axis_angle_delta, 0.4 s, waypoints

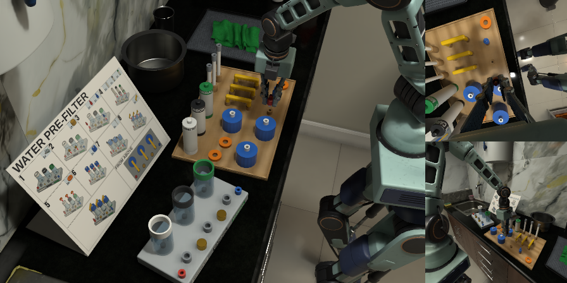R 380 -135 118, 0 -10 -100, -99 13 -1, 16. Base. Camera 370 883 1082, 11 -65 -75, -98 -17 0

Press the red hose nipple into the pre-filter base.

position: 1.8 14.7 1.5; rotation: 0.53 0.20 0.83 0.6; gripper: 0.0
